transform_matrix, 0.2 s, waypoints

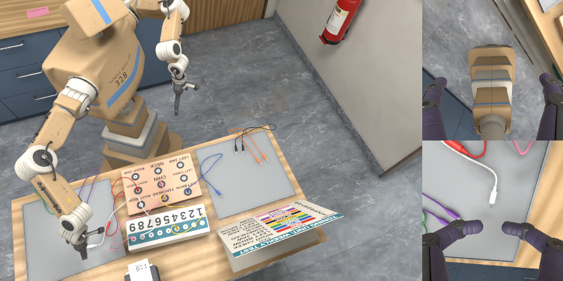R 169 -711 90, -18 -7 -98, 57 -82 -5, 23, tips 0 -20 130, 0 19 130. L 347 -18 188, 0 0 -100, 0 -100 0, 126, tips 0 75 146, 0 -74 147. Base. Camera 655 -784 1310, -10 47 -88, 96 26 3
right matrix: 0.800 0.573 -0.179 0.169 0.571 -0.818 -0.069 -0.711 -0.186 -0.047 -0.982 0.090; gripper: 0.023; thumb: 0.000 -0.020 0.130; index: 0.000 0.019 0.130
left matrix: 1.000 0.000 -0.001 0.347 0.000 -1.000 0.001 -0.018 -0.001 -0.001 -1.000 0.188; gripper: 0.126; thumb: 0.000 0.075 0.146; index: 0.000 -0.074 0.147
base: 0.000 0.000 0.000

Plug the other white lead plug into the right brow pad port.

right matrix: 0.800 0.570 -0.187 0.167 0.557 -0.822 -0.124 -0.716 -0.224 -0.005 -0.975 0.079
